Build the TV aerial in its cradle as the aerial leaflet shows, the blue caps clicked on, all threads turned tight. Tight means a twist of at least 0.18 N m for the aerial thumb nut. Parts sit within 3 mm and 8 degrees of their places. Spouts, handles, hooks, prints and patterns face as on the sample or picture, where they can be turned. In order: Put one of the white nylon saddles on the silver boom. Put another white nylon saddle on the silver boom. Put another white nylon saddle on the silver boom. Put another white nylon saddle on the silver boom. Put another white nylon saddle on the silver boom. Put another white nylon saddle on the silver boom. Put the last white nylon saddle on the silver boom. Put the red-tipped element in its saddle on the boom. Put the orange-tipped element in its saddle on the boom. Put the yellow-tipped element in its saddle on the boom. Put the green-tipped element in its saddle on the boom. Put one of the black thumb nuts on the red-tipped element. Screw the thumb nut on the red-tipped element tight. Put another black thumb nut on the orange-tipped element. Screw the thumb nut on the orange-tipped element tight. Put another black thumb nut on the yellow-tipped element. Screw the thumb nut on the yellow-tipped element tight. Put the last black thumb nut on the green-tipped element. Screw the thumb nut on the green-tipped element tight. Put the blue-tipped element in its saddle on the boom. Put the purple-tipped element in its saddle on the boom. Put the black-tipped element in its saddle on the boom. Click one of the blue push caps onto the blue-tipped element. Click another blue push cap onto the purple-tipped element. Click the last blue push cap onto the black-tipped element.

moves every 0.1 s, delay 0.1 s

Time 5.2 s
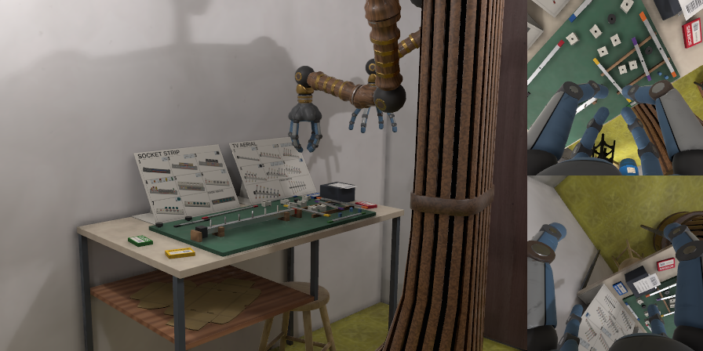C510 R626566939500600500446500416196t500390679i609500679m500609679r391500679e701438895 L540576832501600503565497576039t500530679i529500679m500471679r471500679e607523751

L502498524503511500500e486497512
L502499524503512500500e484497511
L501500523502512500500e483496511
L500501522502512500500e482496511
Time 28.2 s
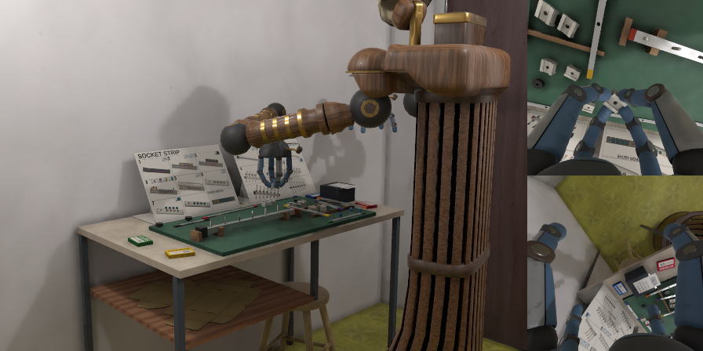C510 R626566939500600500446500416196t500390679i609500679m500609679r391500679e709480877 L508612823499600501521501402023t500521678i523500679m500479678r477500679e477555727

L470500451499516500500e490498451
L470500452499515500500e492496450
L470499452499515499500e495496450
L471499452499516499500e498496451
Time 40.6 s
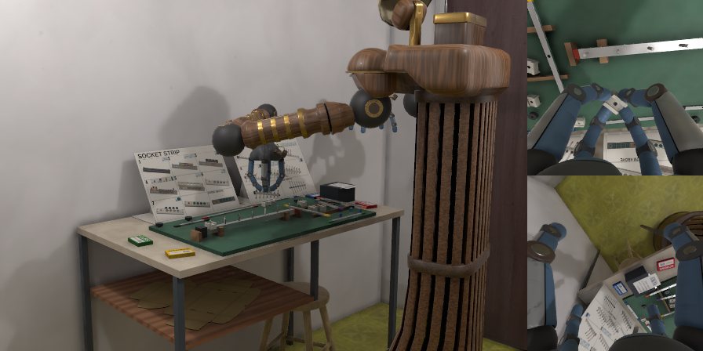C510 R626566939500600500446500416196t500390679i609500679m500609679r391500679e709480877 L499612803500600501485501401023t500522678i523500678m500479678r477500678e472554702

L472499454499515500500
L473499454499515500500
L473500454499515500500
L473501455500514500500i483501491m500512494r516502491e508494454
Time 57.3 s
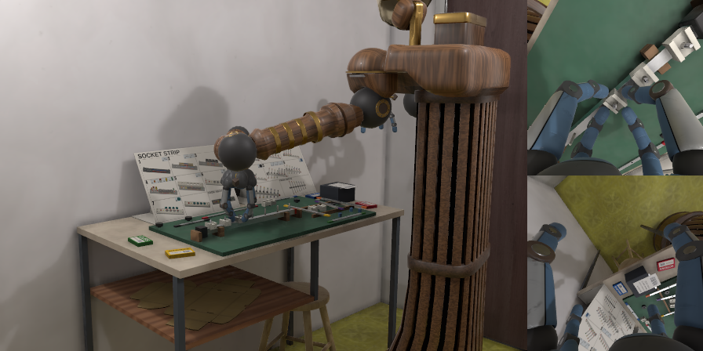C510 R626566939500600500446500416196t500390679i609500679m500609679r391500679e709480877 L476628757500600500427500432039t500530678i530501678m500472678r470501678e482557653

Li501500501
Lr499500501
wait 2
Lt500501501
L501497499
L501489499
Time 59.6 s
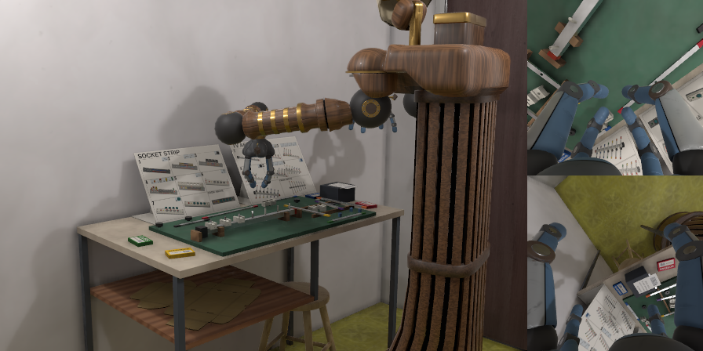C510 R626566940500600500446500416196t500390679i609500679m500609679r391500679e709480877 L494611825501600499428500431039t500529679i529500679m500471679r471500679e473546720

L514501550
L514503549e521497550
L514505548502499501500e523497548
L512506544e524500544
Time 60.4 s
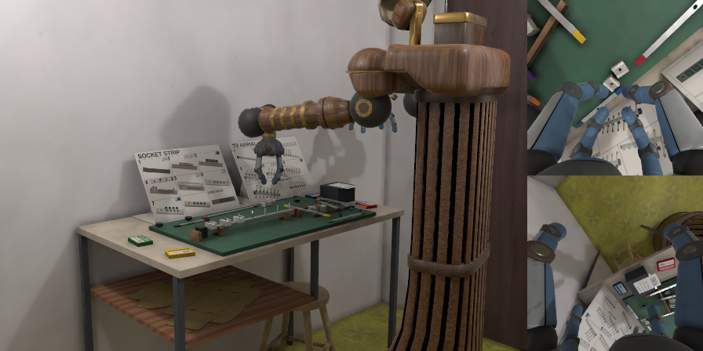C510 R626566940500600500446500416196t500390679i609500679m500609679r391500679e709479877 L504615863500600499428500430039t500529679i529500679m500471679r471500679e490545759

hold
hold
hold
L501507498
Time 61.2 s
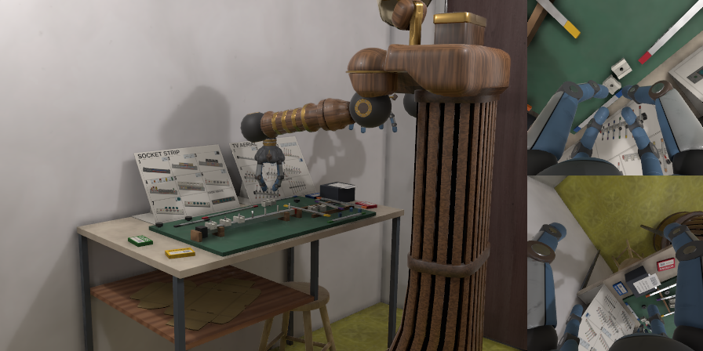C510 R626566939500600500446500416196t500390679i609500679m500609679r391500679e709479877 L504623865500600500428500431039t500529679i529500679m500471679r471500679e492549761

L500519498
L501514498
L501511498
L499509500
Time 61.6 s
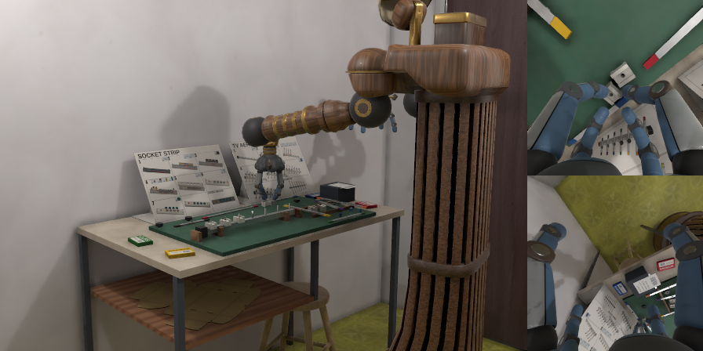C510 R626566939500600500446500416196t500390679i609500679m500609679r391500679e709479877 L504633865500600500427500431039t500529679i529500679m500471679r471500679e494553761

L497508502t500496500i497500500m500503500r503500500
L496507502t500491500i492500501m500509500r508500500
L497507502t500489500i490500501m500511500r512500500
L497506502t500494500i492500502m500506500r505500500
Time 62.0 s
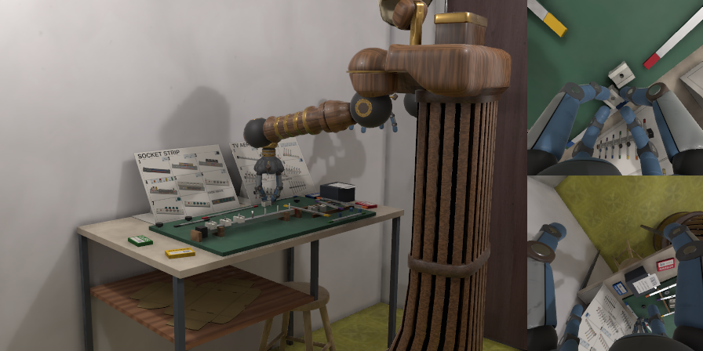C510 R627566939500600500446500416196t500390679i609500679m500609679r391500679e709479877 L504634866501600499427500431028t500523679i523500677m500476679r475500679e495554762

Lt500499499i498500501m500501499r506500499
L499507499t500496498i501500500m500504498r502500499
Lt500491496i495500497m501511495r509500496
Lt500493498i496500499m500508497r507500497
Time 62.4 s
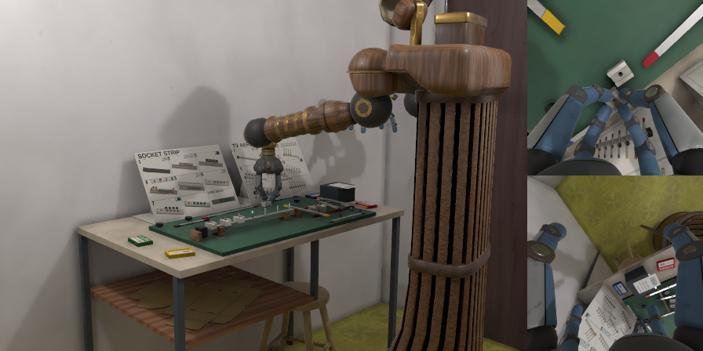C510 R627566939500600500446500416196t500390679i609500679m500609679r391500679e709480877 L503634866501600499427500431024t500521680i520500677m499478680r480500679e495554763

Lt500499499i498500500m500502499r502500499
L500505499t500502500i500500501m500499500r498500501
Lt500503500i501500501m500498500r497500501
Lt500503500i502500501m500497500r496500501
Lt500503500i503500501m500497500r496500501
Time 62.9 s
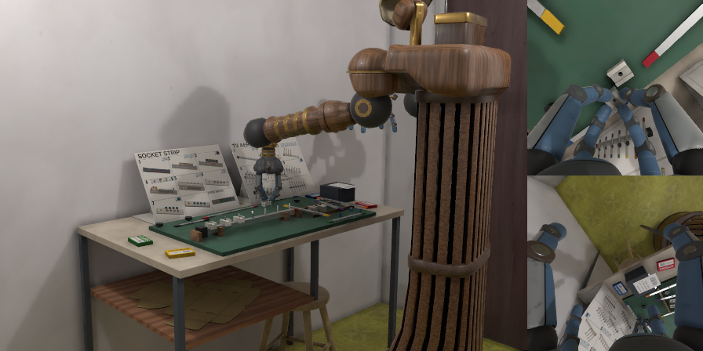C510 R626566939500600500446500416196t500390679i609500679m500609679r391500679e709480877 L503634867501600500427500431027t500523680i521500677m500477680r480500679e495554763

Lt500505500i507500502m500494500r492500500
Lt500505499i512500502r491500499
L499503499i513500503m500496499r494500499
L500497498i513500504m500499499r498500500
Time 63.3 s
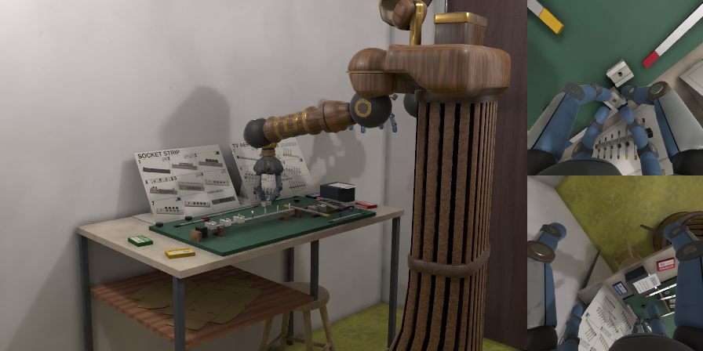C510 R626566939500600500446500416196t500390679i609500679m500609679r391500679e709480877 L503635867500600500427500431038t500529679i527500677m500471680r472500679e495555763

L501485498i503500502
L501474498i497500500
L501468498t500497500m500502500r503500500e498483504
L500467499t500491500i492500499m500508500r508500500e498480503
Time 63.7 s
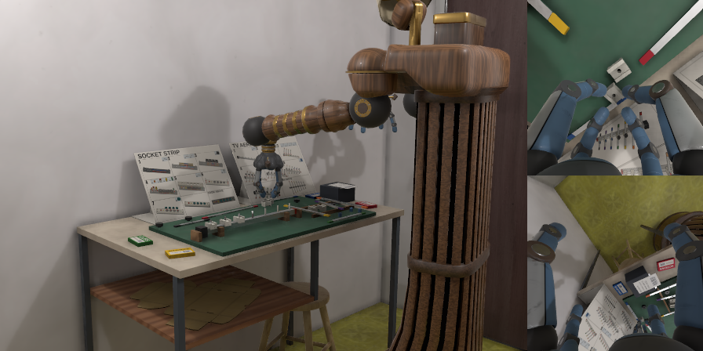C510 R626566939500600500446500416196t500390679i609500679m500609679r391500679e709479877 L503628867500600500427500431039t500530679i532500679m500471679r471500679e494553762

L500471499t500488500i488500500m500512500r512500500
L500478499t500495500i488500500m500507500r506500500
L500485498t500496500i494500500m500506500r506500500
L501492498t500498499i497500498m500502499r503500499
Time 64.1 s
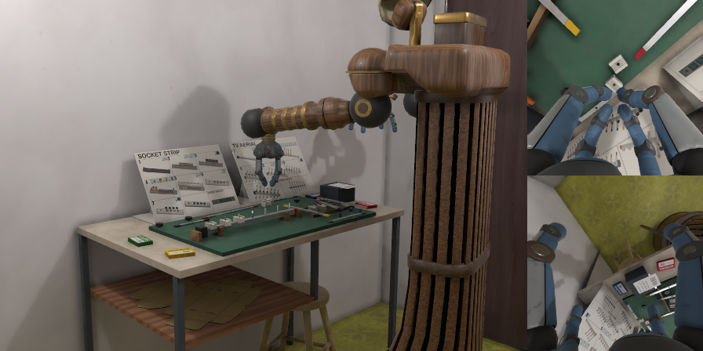C510 R626566939500600500446500416196t500390679i609500679m500609679r391500679e709480877 L503617867500600500427500431020t500520679i520500680m500480679r480500679e492546762

Lt500494497i494500496m500508496r508500496
Lt500499500i498500500m500501500r501500500
Lr499500501
L500499498t500506502i506500502m500493502r493500502
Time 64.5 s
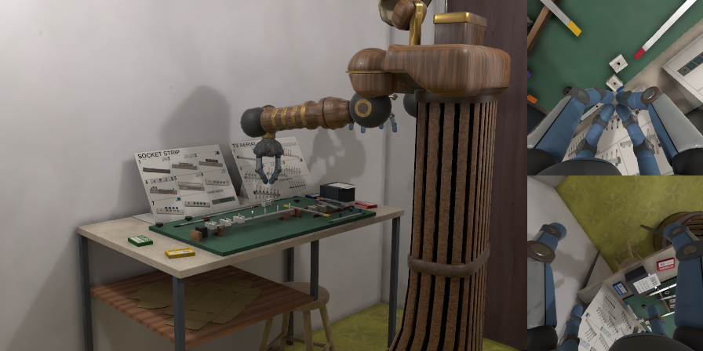C510 R626566939500600500446500416196t500390679i609500679m500609679r391500679e709479877 L503616867500600500427500431012t500516678i517500678m500484678r484500678e492545762

L498499492500502500500t500511500i510500500m500489500r489500500
L497498484500505500500t500511500i511500500m500488500r488500500
L496499477500507500500
L496499474500508500500
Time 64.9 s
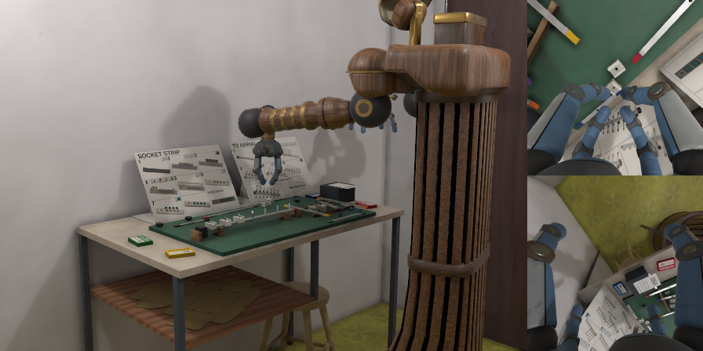C510 R626566940500600500446500416196t500390679i609500679m500609679r391500679e709479877 L502616862500600500424500435035t500527679i526500678m500473678r473500678e490545759

L496500478500506500500
L497500485500504500500e494498491
L499500492
hold
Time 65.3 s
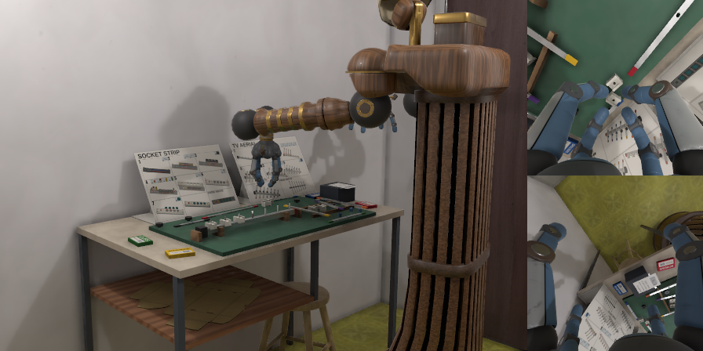C510 R626566939500600500446500416196t500390679i609500679m500609679r391500679e709480877 L500616854499600500419500441039t500529679i529500679m500471679r470500679e485546751

hold
hold
L500509498
L500519498
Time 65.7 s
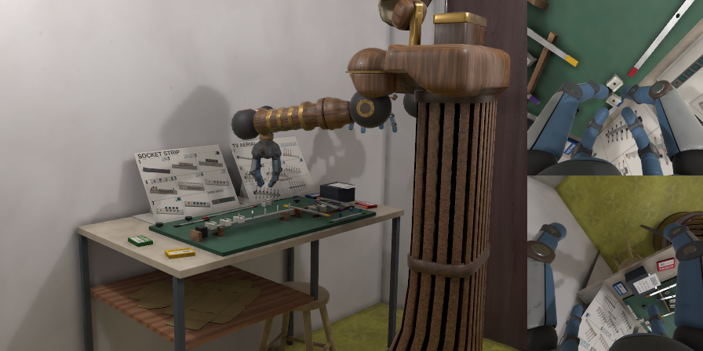C510 R626566939500600500446500416196t500390679i609500679m500609679r391500679e709480877 L501616854500600500419500441039t500529679i529500679m500470679r470500679e485545750

L501527499
L501530499500501500500
L501529499
L501523498e504510502
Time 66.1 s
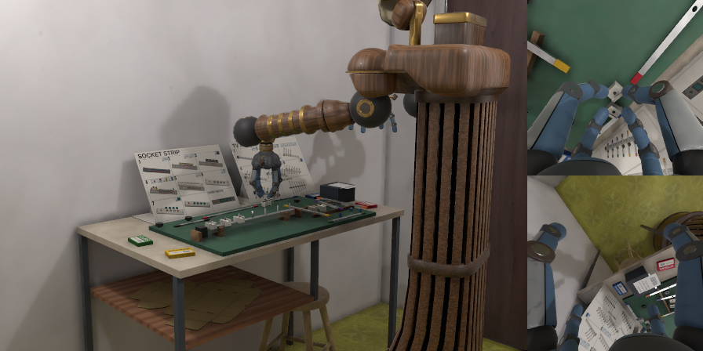C510 R626566939500600500446500416196t500390679i609500679m500609679r391500679e709480877 L501627854500600500419500442039t500529679i529500679m500470679r470500679e486552751

L500516498
L500509498t500497500i497500500m500502500r503500500
L501505499t500491500i492500500m500508500r508500500
L501502499t500489500i489500500m500512500r512500500
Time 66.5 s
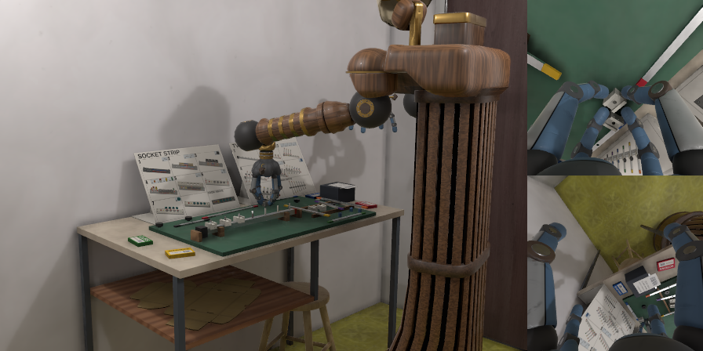C510 R626566939500600500446500416196t500390679i609500679m500609679r391500679e709480877 L501636854500600500418500442037t500527679i528500679m500471679r472500679e487555751

Lt500498499i496500499m500504499r504500499
Lt500495496i493500495m500509494r507500495
Lt500490493i487500491m500515490r512500491
Lt500488493i485499491m500517490r514500491
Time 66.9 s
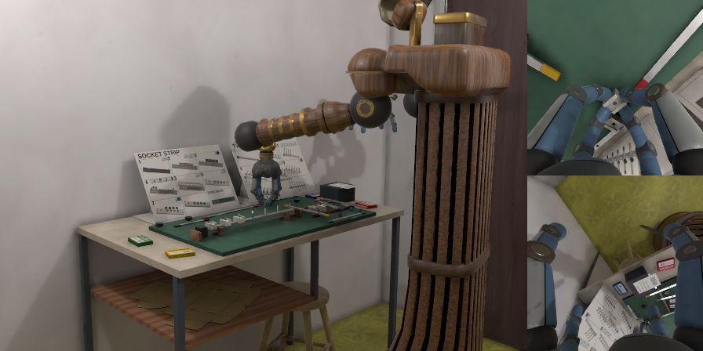C510 R626566939500600500446500416196t500390679i609500679m500609679r391500679e709480877 L501636854500600500418500442028t500523678i522500678m500476678r478500678e488556751

L500497499t500489494i486499493m501516492r513500493
L500489499
L500480498500498500500i487500493r512500494
L500472495500491500500
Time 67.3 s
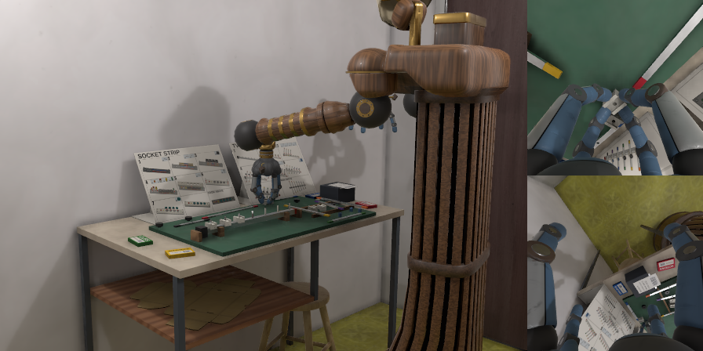C510 R626566939500600500446500416196t500390679i609500679m500609679r391500679e709480877 L501633854500600500419500442027t500522678i521500677m500476678r479500677e487555751

L499467491500485500500e494486495
L498468484500483500500e491486490
L497472477500483500500e489490484
L496477473500483499500e488494478
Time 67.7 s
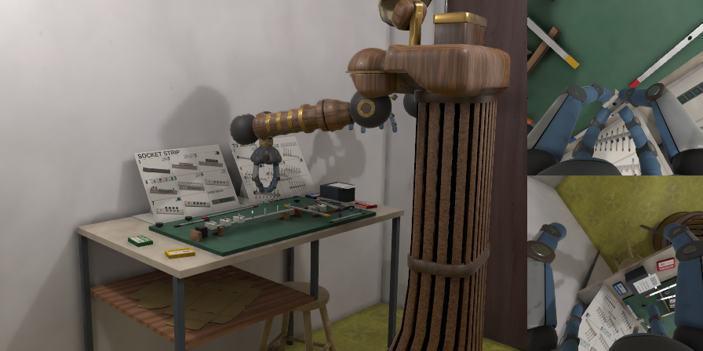C510 R626566939500600500446500416196t500390679i609500679m500609679r391500679e709480877 L500620849499600500433500425027t500522678i521500677m500476678r479500677e484550747

L495482469500482499500
L495488466499482500500
L495491464499483500500
L495494464500483499500
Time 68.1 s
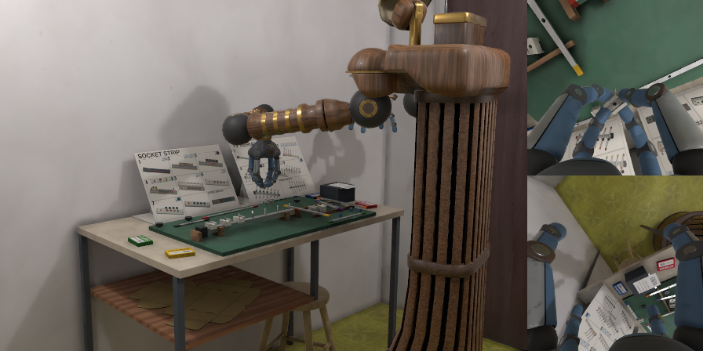C510 R626566939500600500446500416196t500390679i609500679m500609679r391500679e709480877 L498613836499600500456500410027t500522678i521500677m500476678r479500677e478548735

L494496464500482499500e492506471
L494498464499482500500e493504472
L495499464499483500500e494504471
L495500464499483499500e495506469
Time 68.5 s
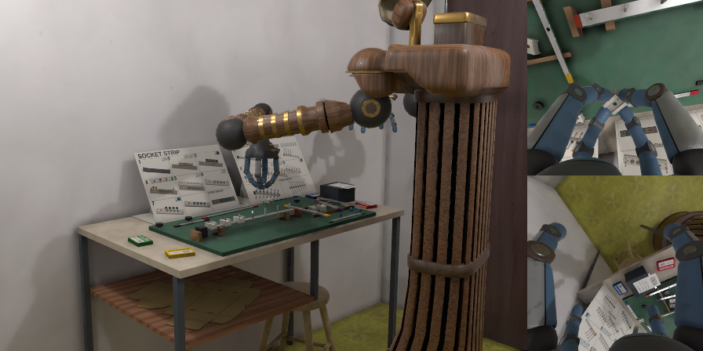C510 R626566939500600500446500416196t500390679i609500679m500609679r391500679e709480877 L496612822499600501479500402027t500522678i521500677m500476678r479500677e474551720

L494500463499482499500e496507469
L494500463500482500500e497507467
L494500464500483500500m500517491r511500495
L495500464499483499500
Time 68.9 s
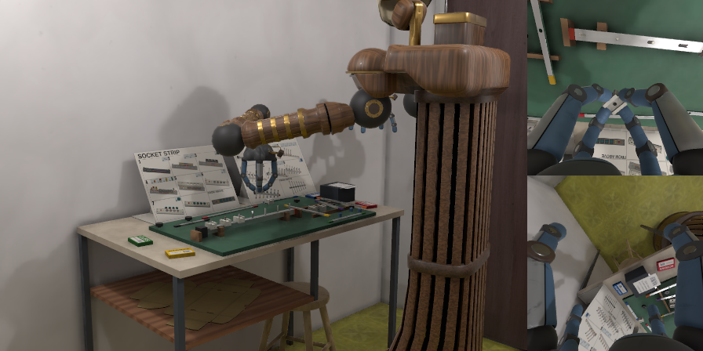C510 R626566939500600500446500416196t500390679i609500679m500609679r391500679e709480877 L494612807499600501506501400027t500522678i521500677m500476678r479500677e472554704

L495501464499483499500e501506470
L495501464500483500500e498490466
L495502464500482500500e498484465
L494503463499482499500
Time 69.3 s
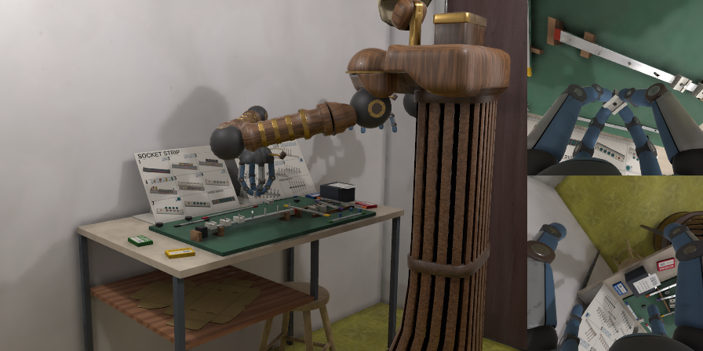C510 R626566939500600500446500416196t500390679i609500679m500609679r391500679e709480877 L491613789499600501535501407027t500522678i521500677m499476678r479500677e472554689

L494504464499483499500
L495506465500483500500
L495507467500484500500
L496507473499487500500
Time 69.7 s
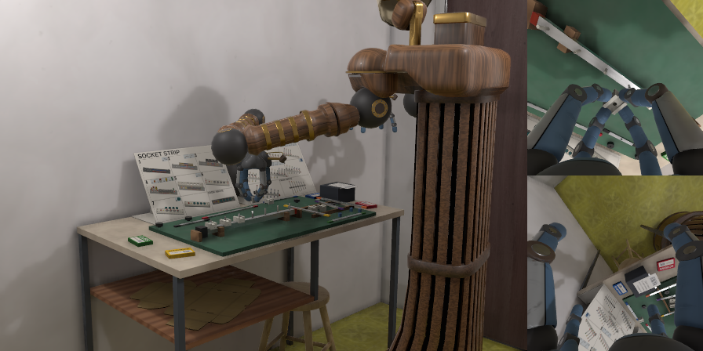C510 R626566939500600500446500416196t500390679i609500679m500609679r391500679e709480877 L489615774499600501559501419027t500522678i521500677m499476678r479500677e475555672

L498507481499491500500e505503485
L499504490500495500500
hold
hold
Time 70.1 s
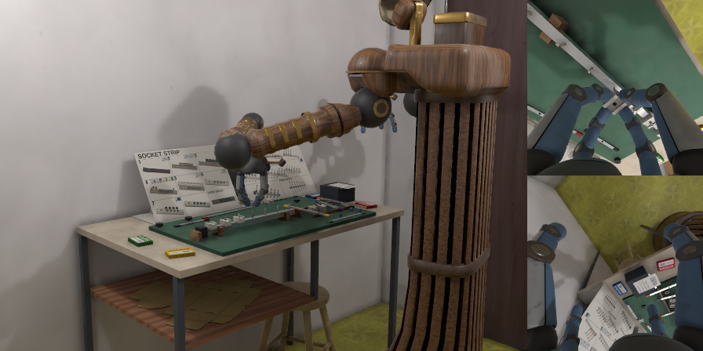C510 R626566939500600500446500416196t500390679i609500679m500609679r391500679e709480877 L488617767500600501568501427027t500522678i521500677m499476678r479500677e478558664

hold
hold
L501502499
L501504499
L501505499500501500500
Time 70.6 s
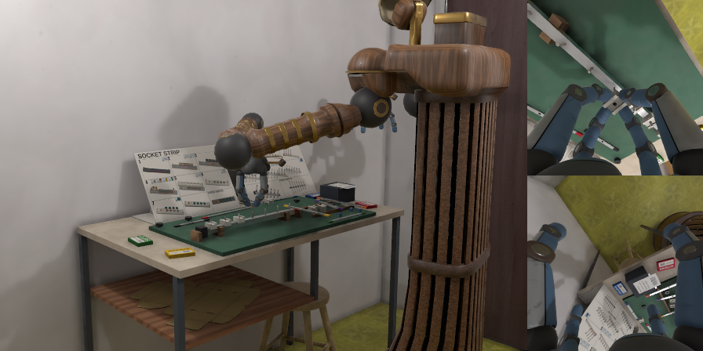C510 R626566939500600500446500416196t500390679i609500679m500609679r391500679e709480877 L488617767500600500568500427027t500522678i521500677m499476678r479500677e478558664

L501505499
L501505499
L501505499
L500505498
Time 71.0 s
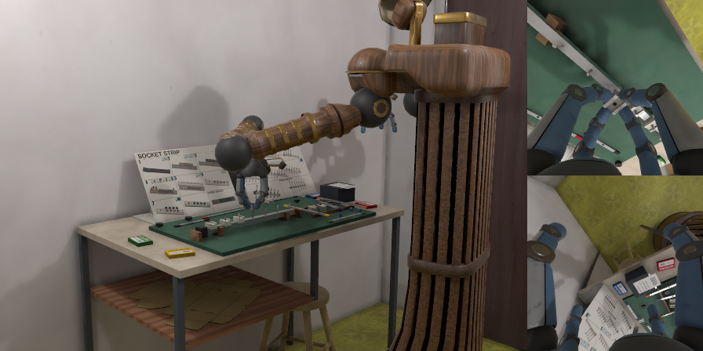C510 R626566939500600500446500416196t500390679i609500679m500609679r391500679e709480877 L488620768500600500568500426027t500522678i521500677m499476678r479500677e478559664

L500505498
L500505499
L500505499t500489494i488501494m501518491r511500495
L501505498
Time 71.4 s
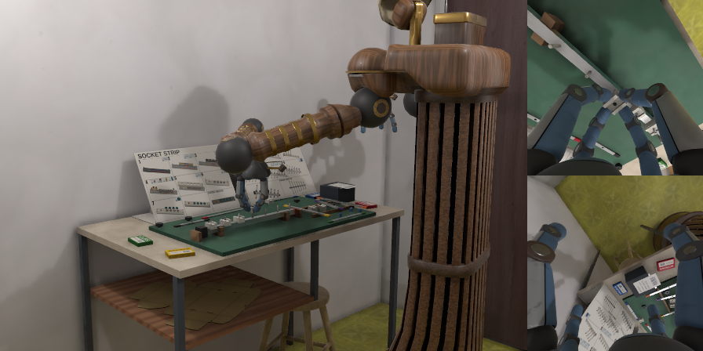C510 R626566939500600500446500416196t500390679i609500679m500609679r391500679e709480877 L488623768500600500568500426027t500522678i521500677m499476678r479500677e479561664

L501505498
L500505499
L500505499
L500505499
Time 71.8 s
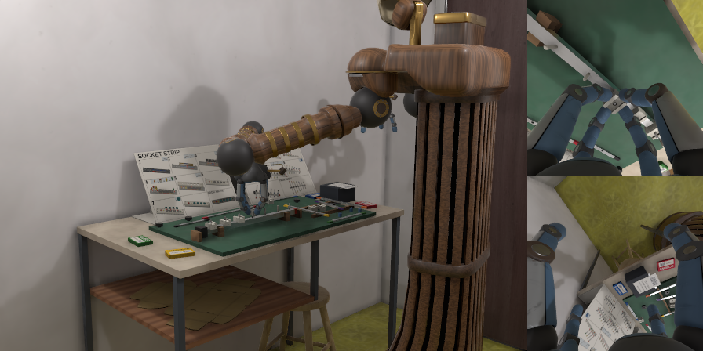C510 R626566939500600500446500416196t500390679i609500679m500609679r391500679e709480877 L489625768500600500568500426026t500522678i521501677m500476678r479500678e479562664

L500505498
L500505498
L501505499t500492496i492500496m501512494r507500497
Lt500498499i498500499m500503499r502500499
